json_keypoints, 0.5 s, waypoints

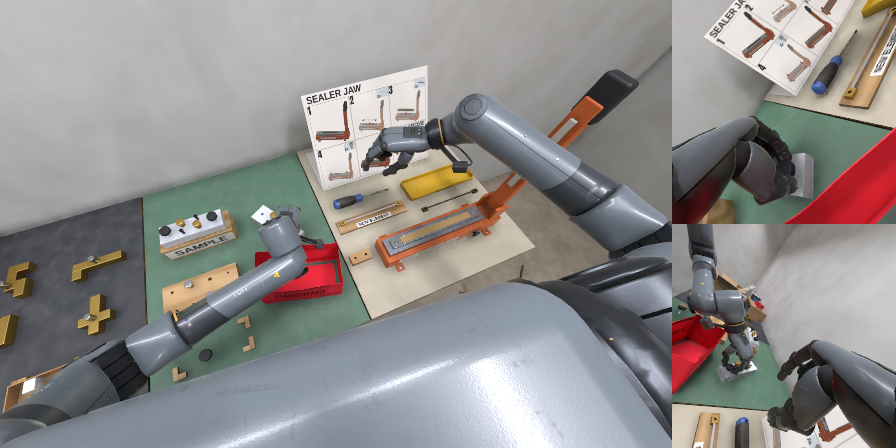R 503 -240 236, 16 37 -92, 36 84 40, 24, tips 16 19 123, 26 73 125, 6 44 75, -13 40 67. L 493 4 46, 7 13 -99, -95 30 -3, 20, tips 16 -28 124, 25 -65 124, 6 -64 124, -14 -43 56. Base. Camera 113 -19 718, 48 -14 -87, -28 -96 0
{"right": {"points": [483.8, -284.7, 345.8, 495.2, -258.8, 227.2, 510.9, -222.1, 244.7], "thumb": [16.4, 18.5, 123.5], "index": [25.9, 73.5, 125.1], "middle": [5.6, 43.7, 74.9], "ring": [-13.1, 40.4, 66.6]}, "left": {"points": [484.8, -11.6, 165.0, 474.5, 10.1, 45.8, 512.2, -1.8, 46.9], "thumb": [16.3, -28.2, 123.8], "index": [25.1, -64.6, 124.4], "middle": [5.6, -64.0, 124.2], "ring": [-13.6, -43.3, 56.1]}, "base": [0.0, 0.0, 0.000]}

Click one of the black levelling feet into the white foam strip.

{"right": {"points": [484.4, -285.1, 345.4, 495.8, -259.0, 226.9, 511.4, -222.6, 244.3], "thumb": [16.5, 18.5, 123.5], "index": [26.0, 73.5, 125.1], "middle": [5.6, 43.7, 75.0], "ring": [-13.1, 40.4, 66.7]}, "left": {"points": [485.0, -11.9, 174.8, 481.6, 7.5, 55.8, 505.0, 0.2, 56.5], "thumb": [18.2, -41.9, 120.6], "index": [25.1, -60.2, 123.3], "middle": [5.6, -55.0, 120.8], "ring": [-13.4, -43.4, 56.1]}}
